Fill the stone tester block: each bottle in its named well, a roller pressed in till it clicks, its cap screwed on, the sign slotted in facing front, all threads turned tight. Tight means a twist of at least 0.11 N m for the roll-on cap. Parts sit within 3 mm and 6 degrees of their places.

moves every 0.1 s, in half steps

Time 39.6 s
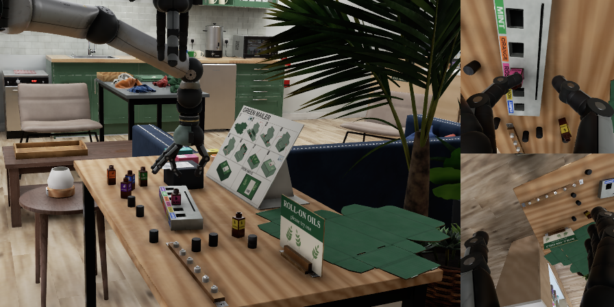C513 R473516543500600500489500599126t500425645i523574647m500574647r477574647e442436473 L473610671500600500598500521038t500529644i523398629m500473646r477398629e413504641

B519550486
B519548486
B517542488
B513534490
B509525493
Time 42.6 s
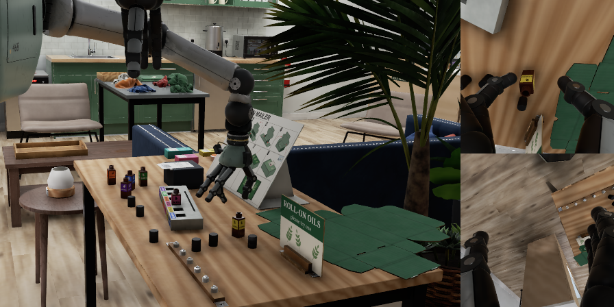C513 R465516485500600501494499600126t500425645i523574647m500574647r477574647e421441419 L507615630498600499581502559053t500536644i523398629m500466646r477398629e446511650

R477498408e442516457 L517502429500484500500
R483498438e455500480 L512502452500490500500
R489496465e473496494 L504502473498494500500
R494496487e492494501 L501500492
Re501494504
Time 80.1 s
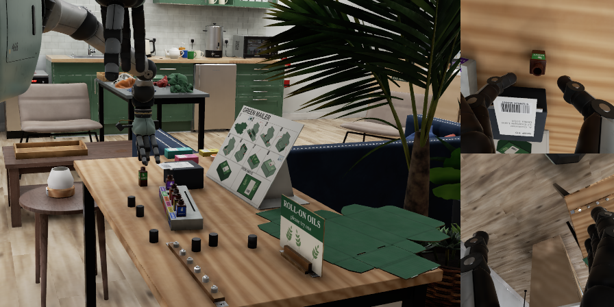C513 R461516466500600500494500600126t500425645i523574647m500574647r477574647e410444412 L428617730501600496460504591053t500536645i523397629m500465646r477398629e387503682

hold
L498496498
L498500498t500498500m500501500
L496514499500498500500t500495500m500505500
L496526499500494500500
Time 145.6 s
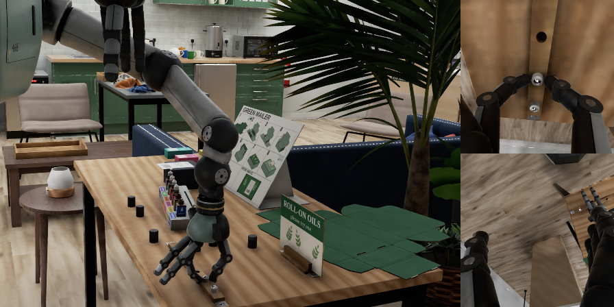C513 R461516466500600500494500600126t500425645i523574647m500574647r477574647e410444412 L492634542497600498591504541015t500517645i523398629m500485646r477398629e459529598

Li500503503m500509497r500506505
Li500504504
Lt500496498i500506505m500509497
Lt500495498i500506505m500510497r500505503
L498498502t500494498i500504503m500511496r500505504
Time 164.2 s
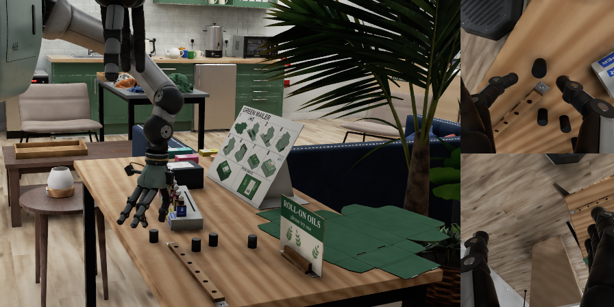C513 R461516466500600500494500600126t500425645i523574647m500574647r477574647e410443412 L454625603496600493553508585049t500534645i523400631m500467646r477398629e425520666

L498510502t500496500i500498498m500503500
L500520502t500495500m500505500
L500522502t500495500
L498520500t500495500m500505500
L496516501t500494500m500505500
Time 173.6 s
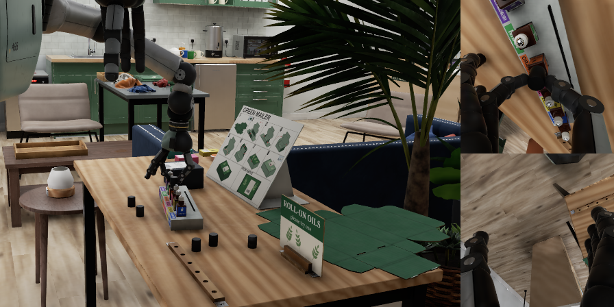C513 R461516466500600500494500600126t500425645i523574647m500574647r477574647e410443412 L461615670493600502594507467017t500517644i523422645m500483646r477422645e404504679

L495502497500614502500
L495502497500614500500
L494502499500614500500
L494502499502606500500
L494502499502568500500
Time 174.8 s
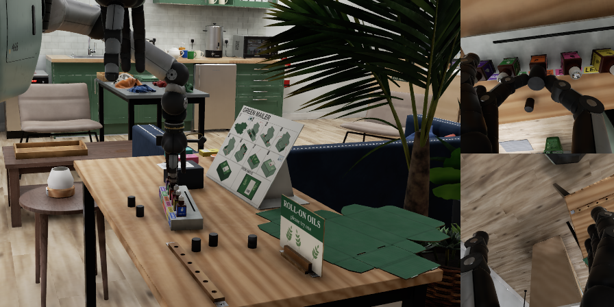C513 R461516466500600500494500600126t500425645i523574647m500574647r477574647e410443412 L460615670500600508502508400018t500518645i523422645m500482646r477422645e400502680

L496502501500500500500t500501500m500500501
Lm500499500
Lt500501500
L498500498500502500500m500499499
L498498498500500500500t500503500m500497500
L498496498504484499500m500497500
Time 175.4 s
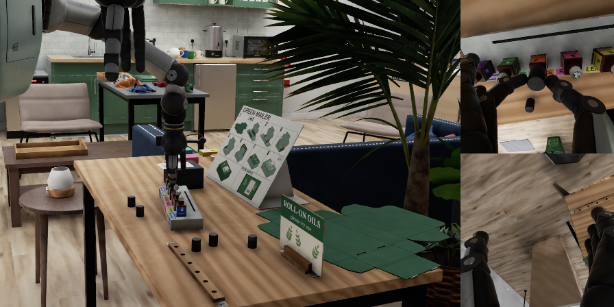C513 R461516466500600500494500600126t500425645i523574647m500574647r477574647e410443412 L460615670500600507502507400023t500520645i523422645m500480646r477422645e400503680

L498496498506462501500t500503499
L500498498504428501500t500502500i500494497m500499500r500494497
L502498498502400500500t500502500i500486492r500486492
L500498498500388500500i500486492r500486492e521502493
L500498500500386500500i500487491r500487491
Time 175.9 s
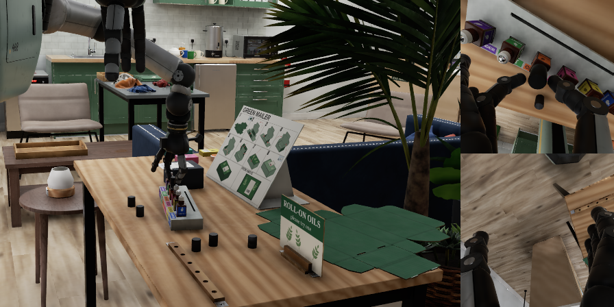C513 R461516466500600500494500600126t500425645i523574647m500574647r477574647e410443412 L460615670492599507567511427028t500523645i523412640m500478646r477411639e405504679

L500498502500384500500t500501500i500488491r500488491
L498498502500386500500i500490493r500490492
L498498500500386500500m500499500
L496498501500386500500i500496497
L496498503500384500500
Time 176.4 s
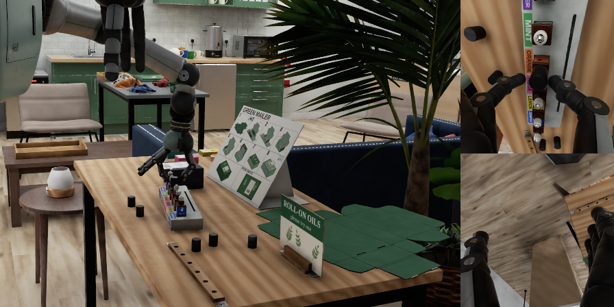C513 R461516466500600500494500600126t500425645i523574647m500574647r477574647e410444412 L460615670489599496596511527029t500524645i523398630m500477646r477398630e405506678

L498498502500386500500
L498498500500386500500e478496505
L496498501502384500500
L496496501500384498500
L496498499500384498500
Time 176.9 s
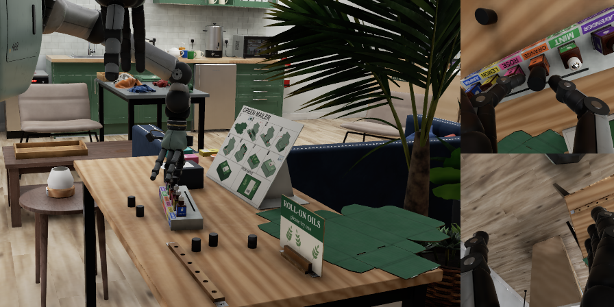C513 R461516466500600500494500600126t500425645i523574647m500574647r477574647e410443412 L460615670498599489519511598030t500524645i523397629m500477646r477398630e398505680

L496498499500386500500
L496498499500386500500
L495498497500386498500
L497496496500384498500
L497496496500384498500
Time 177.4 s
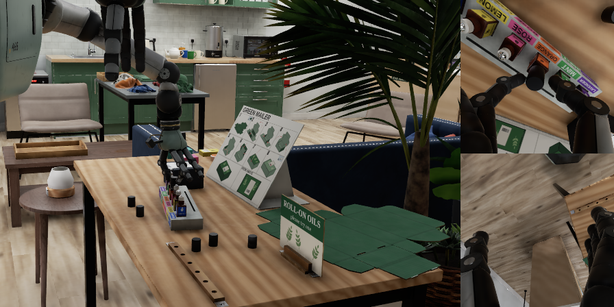C513 R461516466500600500494500600126t500425645i523574647m500574647r477574647e410443412 L460615670509599493421511561030t500524645i523397629m500477646r477398630e391504682

L496498499500386500500
L497498496500384498500e504494501
L499498494500384498500
L501496496500384498500
L497500496498388500500
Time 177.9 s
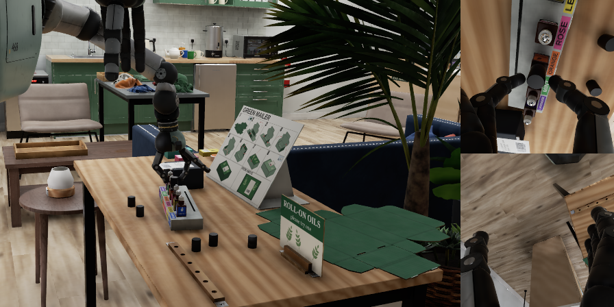C513 R461516466500600500494500600126t500425645i523574647m500574647r477574647e410443412 L460615670510599505410511458030t500524645i523397629m500477646r477398630e391504682

L498498498500402500500
L500498498500422500500
L499498496500456500500
hold
L498498498
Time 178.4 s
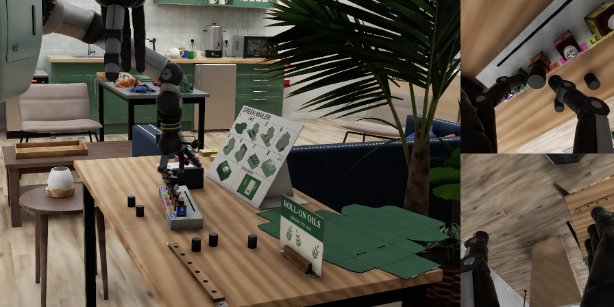C513 R461516466500600500494500600126t500425645i523574647m500574647r477574647e410443412 L460615670505599509449510415030t500524645i523397629m500477646r477398630e395506681

L498498498500500500500
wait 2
L500498500t500499500m500501500
L502496500t500496500m500504500
L500496498500502498500
L498498498500504498500t500496500m500504500
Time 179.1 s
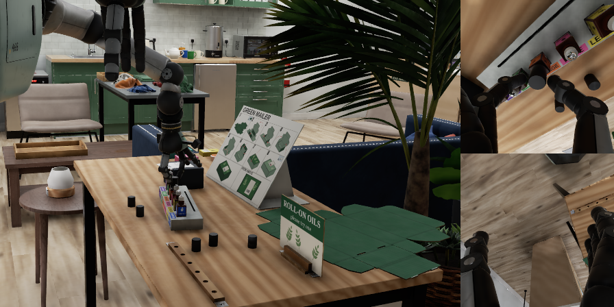C513 R461516466500600500494500600126t500425645i523574647m500574647r477574647e410443412 L460615670505599509448510415026t500522645i523397629m500479646r477398630e394506681

L498498500502516500500t500496500m500504500
L498498500502534500500t500496500m500504500
L498498500500566500500t500500501m500501500
L496498501500596500500t500494498i500502501m500510496r500502502
L496498501500608500500t500488495i500505504m500519492r500506505
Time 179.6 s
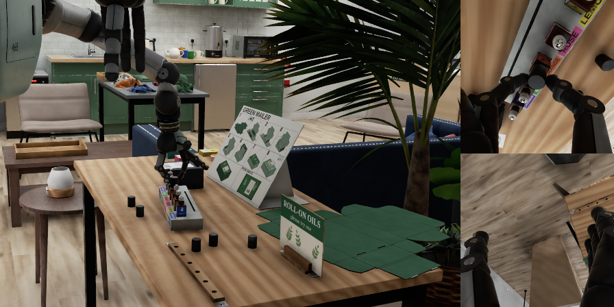C513 R461516466500600500494500600126t500425645i523574647m500574647r477574647e410443412 L460615670509599506414511449021t500520645i523398630m500482647r477398630e391505682

L498500502500612500500t500483493i500506505m500525489
L498498502500614500500t500484493i500506505r500506505
L498498500500614500500t500483493i500506505r500506505
L500498500500614500500i500506505r500507505
L500498500500612500500i500507505r500507505
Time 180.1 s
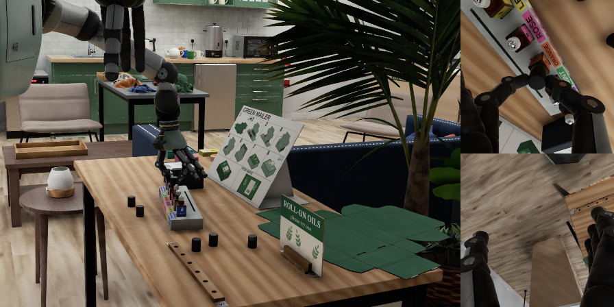C513 R461516466500600500494500600126t500425645i523574647m500574647r477574647e410443412 L460615670509599494415511552018t500518644i523406637m500483646r477407637e390504682

L500498500500612500500i500506504e526502496
L500498500502614502500i500503502r500505503
L502498500502614500500i500503502r500503502
L498500498500612502500
L500500498500612502500r500502501
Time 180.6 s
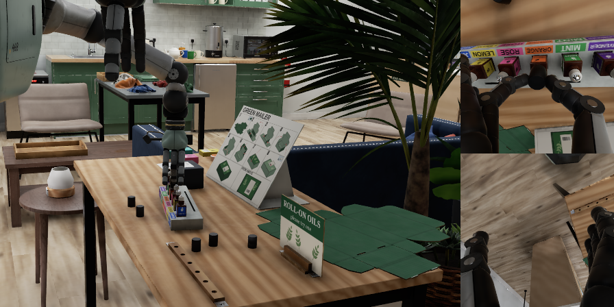C513 R461516466500600500494500600126t500425645i523574647m500574647r477574647e410443412 L460615670499599489505511599017t500518644i523413641m500483646r477413641e397506680

L500498498500612500500r500501500
L500498498500614500500e535498491
L499500496502612500500r500502501
L499498496502612500500r500504502
L497498496500612500500
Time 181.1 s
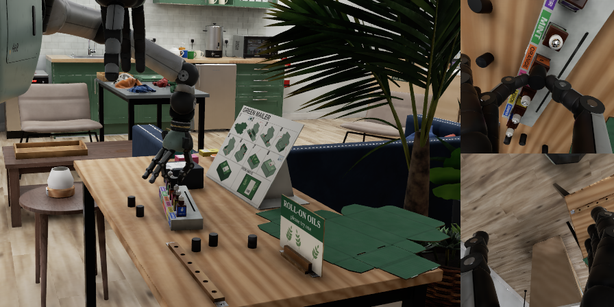C513 R461516466500600500494500600126t500425645i523574647m500574647r477574647e410444412 L461615670490599495590511543017t500518644i523414642m500483646r477416643e405506678

L497500496500612500500
L497500496500614500500r500503501
L497498496500612500500
L497498496502612500500e506492499
L497498496502612500500r500502501
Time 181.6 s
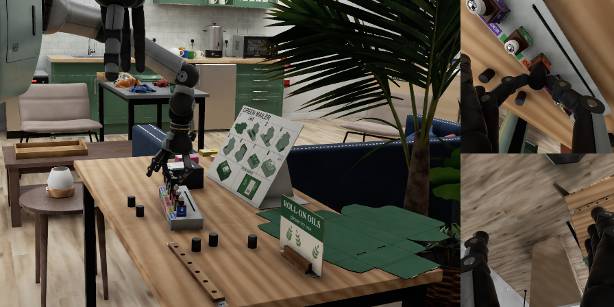C513 R461516466500600500494500600126t500425645i523574647m500574647r477574647e410443412 L461616670491599507580511442017t500518644i523414642m500483646r477421644e406504678

L498498498500612500500
L496498499500610500500
L496498499500604500500
L498498498500568500500
L498498498500526500500
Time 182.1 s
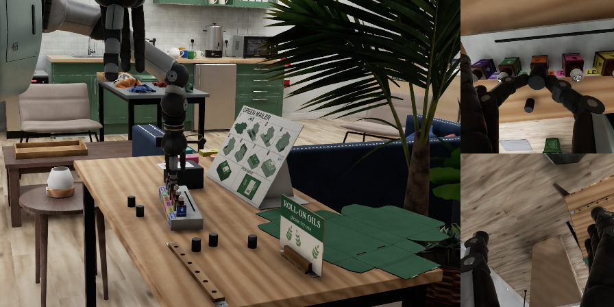C513 R461516466500600500494500600126t500425645i523574647m500574647r477574647e410443412 L460616670500599511504511401017t500518644i523414642m500483646r477422645e401503680

hold
hold
hold
hold
Lt500492497m500513496
L498498498500502500500t500499500m500501500
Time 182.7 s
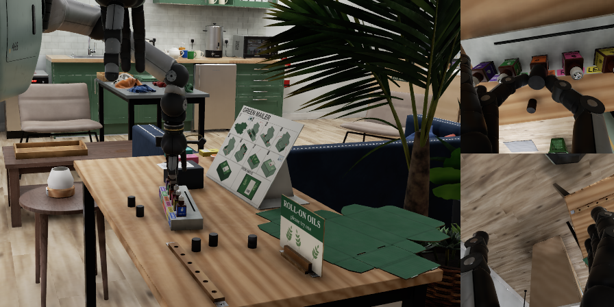C513 R461516466500600500494500600126t500425645i523574647m500574647r477574647e410443412 L460616670500599511499511401018t500518644i523414642m500482646r477422645e401503680

Lt500501500m500499500
hold
Lt500501500
Lt500501500m500500499
L498498500500484500500t500504500m500497500
L498498498500462500500m500497500
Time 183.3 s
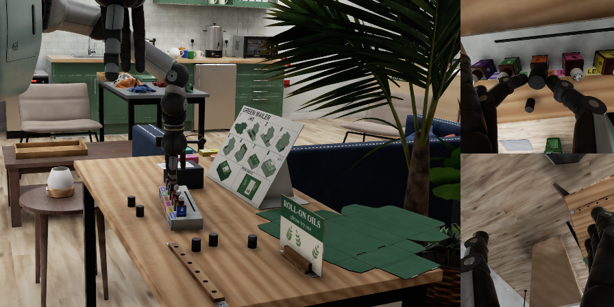C513 R461516466500600500494500600126t500425645i523574647m500574647r477574647e410443412 L460616670499599511507511401025t500522645i523414642m500479646r477422645e401503680

L500498498500430498500m500498500e518498496
L500498500500400498500i500492495m500499500r500488494
L500496500500386500500i500488491m500499500r500486492
L498498500500386502500t500501500i500489491r500486492
L500498502500386500500i500492494r500487491
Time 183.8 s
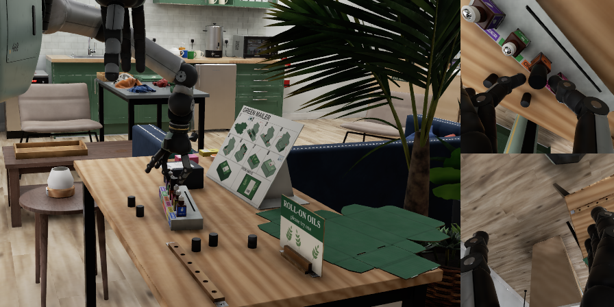C513 R461516466500600500494500600126t500425645i523574647m500574647r477574647e410444412 L461615670491599505586511450029t500524645i523403634m500478646r477408638e406504678

L500498500500384500500i500494495r500488491
L498498500500386500500i500496496
L496498501500386500500
L496498503502384500500i500498498r500498498e492500503
L498498502500384500500
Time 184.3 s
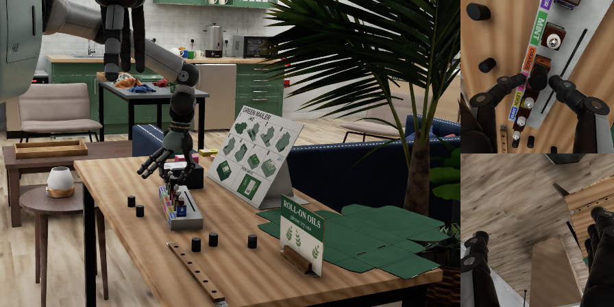C513 R461516466500600500494500600126t500425645i523574647m500574647r477574647e410444412 L460616670490599495583511554029t500524645i523398629m500477646r477398630e405506678

L498498500500386498500
L494498501500388498500
L496498501500396500500
L498498500500414500500
L498498498500448500500
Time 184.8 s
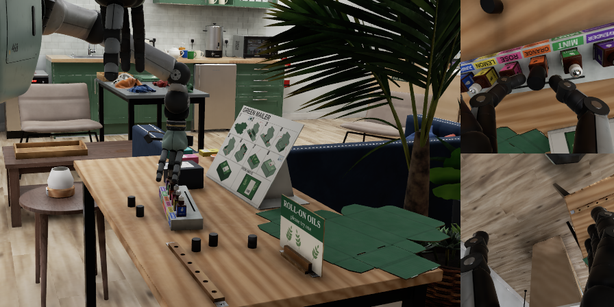C513 R461516466500600500494500600126t500425645i523574647m500574647r477574647e410444412 L460616671498599489511511599029t500524645i523397629m500477646r477398629e398506680

hold
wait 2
Lt500497500m500503500
L500496498t500495500m500504500
Lm500504500
L500498498500504498500t500495500m500504500
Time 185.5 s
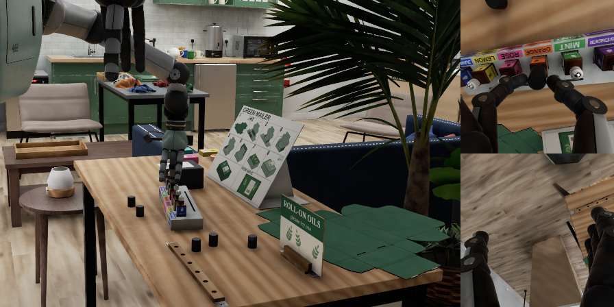C513 R461516466500600500494500600126t500425645i523574647m500574647r477574647e410444412 L460615670499599489504511599023t500521645i523397629m500480646r477398629e397506680

L498498498500516498500t500495500m500504500
L498498498500534498500t500497499i500501501m500506498
L500500498502566500500t500489495i500503503m500519492r500504504
L500500498502596500500t500481491i500506505m500530485r500506505e531500492
L500498498500610500500t500478490i500506505m500532483r500506505
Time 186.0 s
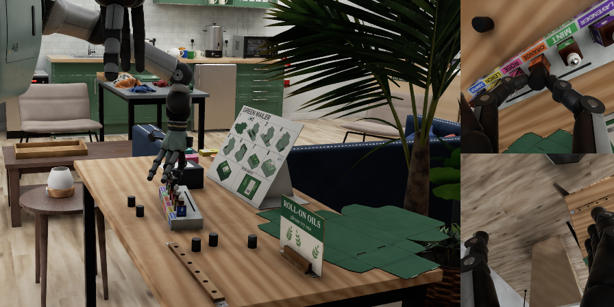C513 R461516466500600500494500600126t500425645i523574647m500574647r477574647e410443412 L460616670496599490541511591019t500519644i523399630m500483646r477399631e400506680

L501498496500612500500i500506505m500532483r500506505
L499498496500612502500i500506505r500506505
L499498496500608500500i500507505r500507505
L497498496500580500500i500507504
L497498496502548500500i500507504e512494496
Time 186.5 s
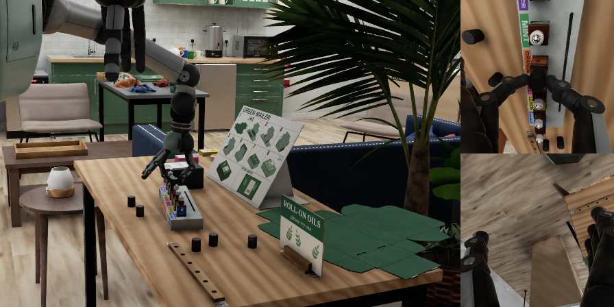C513 R461516466500600500494500600126t500425645i523574647m500574647r477574647e410443412 L461616670489599498599511508017t500518644i523410639m500483646r477410639e406506678

L497498496500534500500t500481492i500507504m500529486r500504503
L498498498500530500500t500487495i500507504m500520492r500506503
L498498498500530500500t500491497i500507504m500514495r500504502
L498498498500532500500i500506503r500501500
L498498498500532500500r500503501
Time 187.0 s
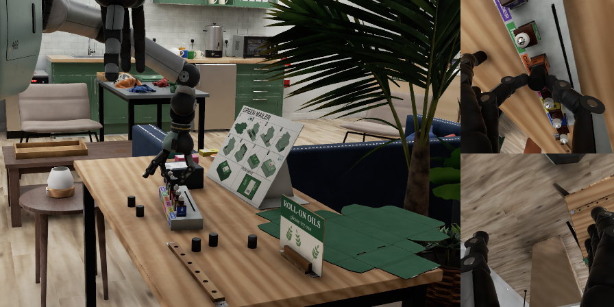C513 R461516466500600500494500600126t500425645i523574647m500574647r477574647e410443412 L461616670489599501597511480018t500518644i523419644m500483646r477416642e407505678

L498498498500530500500i500503501r500504502
L498498498502530500500
L497498496502532500500r500504502
L497498496500532500500t500488496m500519493
L498498498500530500500t500486494m500522490
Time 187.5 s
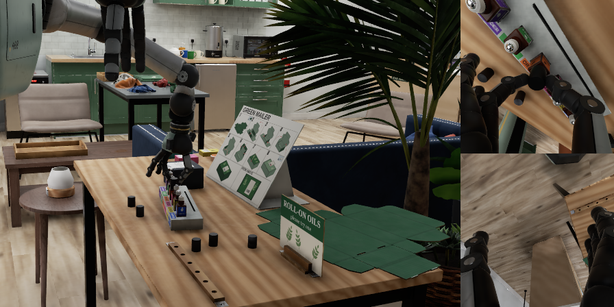C513 R461516466500600500494500600126t500425645i523574647m500574647r477574647e410443412 L461616670490599505585511449018t500518644i523423645m500483646r477420645e406505678

L498498498500530500500t500484494m500524490r500502501
L498498498500532500500t500482492m500527487
L498498498500532500500t500480491m500530485r500501500
L498498498500530500500t500479490m500532483
L498498498500520500500
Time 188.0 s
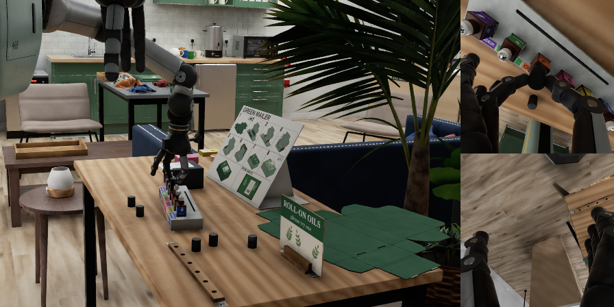C513 R461516466500600500494500600126t500425645i523574647m500574647r477574647e410443412 L461616670492599507569511429017t500518644i523423645m500483646r477422645e406504678

L498498498500508500500
L498498498500504500500
L498498498500504500500
L498498498500498500500
hold
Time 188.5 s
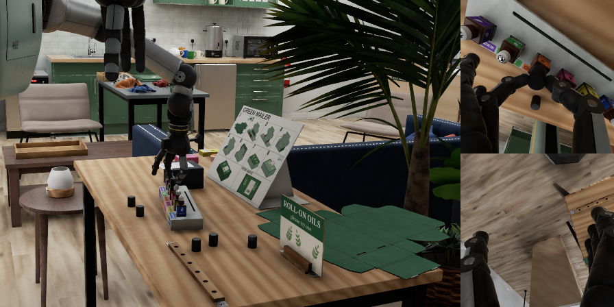C513 R461516466500600500494500600126t500425645i523574647m500574647r477574647e410443412 L461616670492599508565511425017t500518644i523423645m500483646r477422645e406504678

hold
L498498498500502500500
hold
Lt500486494m500522490
Lt500497499m500506498
L498498498500502500500t500501500m500500501
Lm500499500
L498498498500502500500t500501500
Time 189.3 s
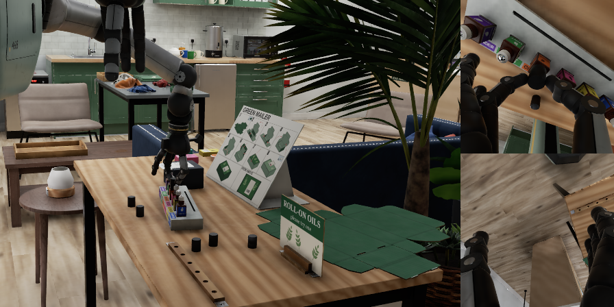C513 R461516466500600500494500600126t500425645i523574647m500574647r477574647e410443412 L461616670492599508565511424021t500519644i523423645m500481647r477422645e406504678

Lm500500499
L498496500t500504500m500497500
L500490500t500509500i500490495m500492500r500490495
L495480497500496500500t500510500i500483491r500483491
L486466488500490498500t500506500i500483490m500495500r500484490
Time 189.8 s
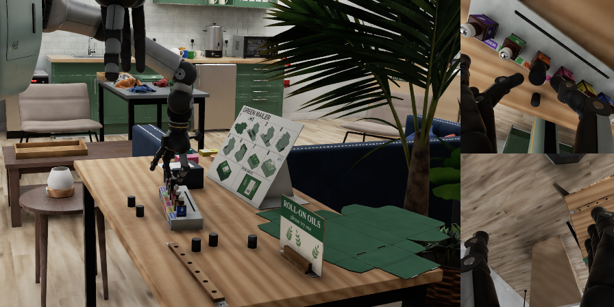C513 R461516466500600500494500600126t500425645i523574647m500574647r477574647e410443412 L460614670492599507565511425034t500526644i523414641m500475646r477414641e405504679

L472464475500482498500i500487491r500487491
L450488456500468498500i500491492r500490492
L432516443500456498500i500493494
L427536441500452498500
L434544444498456498500i500497498r500498498
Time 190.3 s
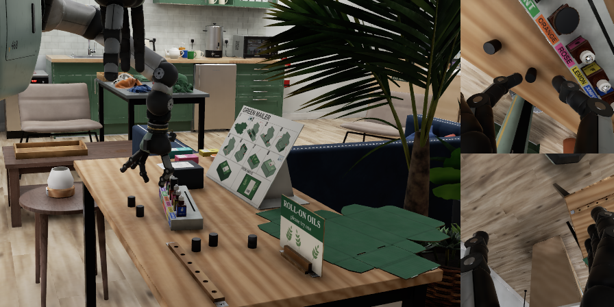C513 R461516466500600500494500600126t500425645i523574647m500574647r477574647e410443412 L445615657492600505588509453038t500529644i523398630m500473646r477399630e396503681

L445546453498464498500
L457542464500472498500
L475532479500482498500
L486520490
L495508495500498500500
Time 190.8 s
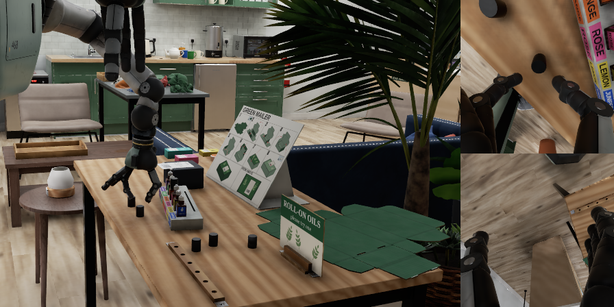C513 R461516466500600500494500600126t500425645i523574647m500574647r477574647e410443412 L437625650493600503595508470038t500529644i523397629m500473646r477398629e395506681

hold
L498498500
hold
hold
L501508506
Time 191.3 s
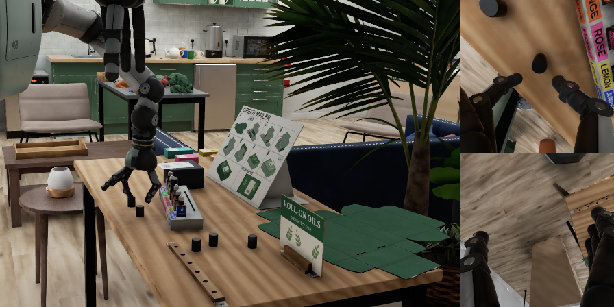C513 R461516466500600500494500600126t500425645i523574647m500574647r477574647e410443412 L437625650492600503595508470038t500529644i523397629m500473646r477398629e395506681

L502520512498500500500
L501524508t500495499i500501501m500509498r500501501
L501520504t500500501i500500499m500501500r500499500
L498516500t500499500m500503499
L498514498t500491498i500502501m500513496r500504503
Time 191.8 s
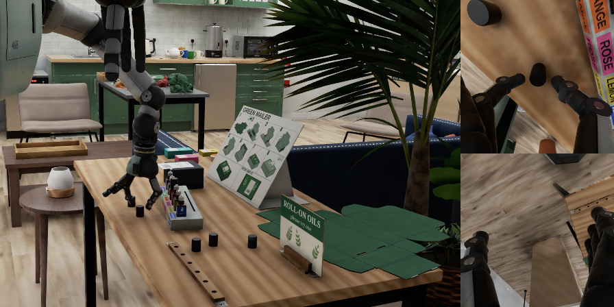C513 R461516466500600500494500600126t500425645i523574647m500574647r477574647e410443412 L438631652492600502595508470032t500527645i523400632m500477646r477398629e397508680

L498510498t500499501i500498498m500499501r500501500
L498506498t500496500i500497497m500504500r500499499
L498504500t500503501m500493502r500498498
Lm500495501
Lr500496496
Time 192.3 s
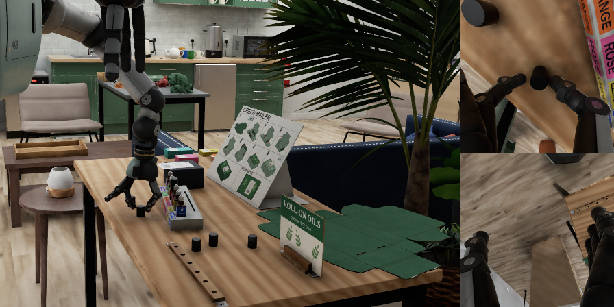C513 R461516466500600500494500600126t500425645i523574647m500574647r477574647e410443412 L438633652492600502595508470029t500525645i523402634m500478646r477403634e398509680

hold
Lt500499500i500495495m500501500
Lt500496500m500505500
hold
Lt500496500m500504500
Lt500496500m500505500
Lt500496500
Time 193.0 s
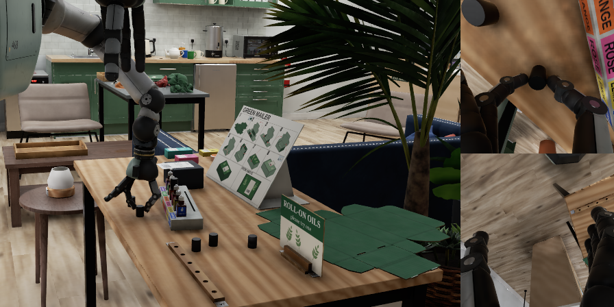C513 R461516466500600500494500600126t500425645i523574647m500574647r477574647e410443412 L438632652492600502595508470022t500521645i523402633m500481646r477402634e398509680

Lt500496500m500505500
Lt500497499i500496496m500505498
Lt500491497i500498498m500515494r500498498
Lt500485494i500502501m500523489r500501501
Lt500484493i500504503m500524489r500504503
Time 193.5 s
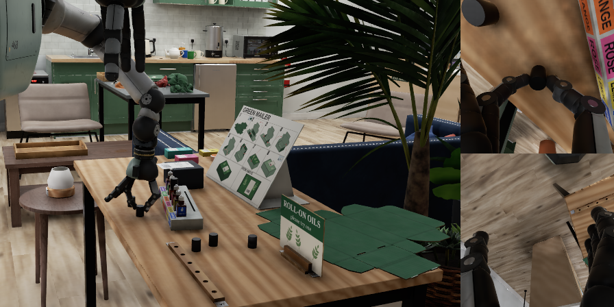C513 R461516466500600500494500600126t500425645i523574647m500574647r477574647e410443412 L438632652492600502595508470018t500519645i523406636m500484646r477404635e398509680

Lt500483493i500504503m500524489r500505503
Li500503502r500505504
Lr500507504
Lr500507504
L498496498
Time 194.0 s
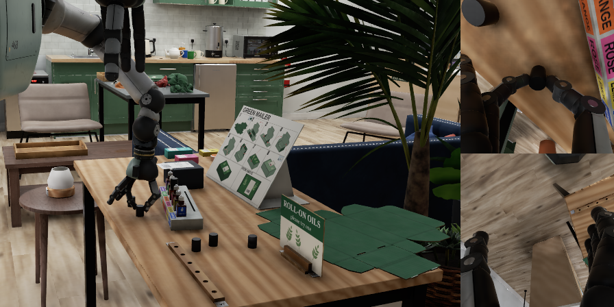C513 R461516466500600500494500600126t500425645i523574647m500574647r477574647e410443412 L438632652492600502595508470017t500519644i523413641m500484646r477413641e398509680

L500486498i500498499r500506503
L500474500500498500500r500506503
L505454509500486500500
L513436522500472500500r500504502
L524430541500452500500
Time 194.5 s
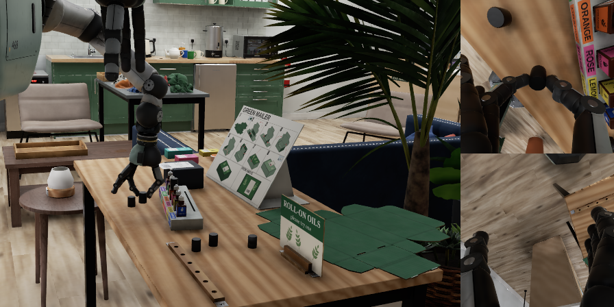C513 R461516466500600500494500600126t500425645i523574647m500574647r477574647e410443412 L439623654492600501598508481017t500519644i523412640m500484646r477420644e394505681

L534434554500434500500
L539444563500424500500
L541454567500420500500
L541464567500420500500
L539474563500422500500
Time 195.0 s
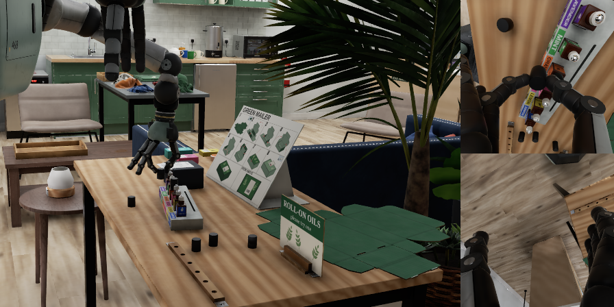C513 R461516466500600500494500600126t500425645i523574647m500574647r477574647e410443412 L451608673493600495582508556017t500519644i523411640m500484646r477421645e391501682

L534484558502428500500e520496497
L527492549502440500500
L519498534502460500500
L508506515502480500500
L503504506502492498500
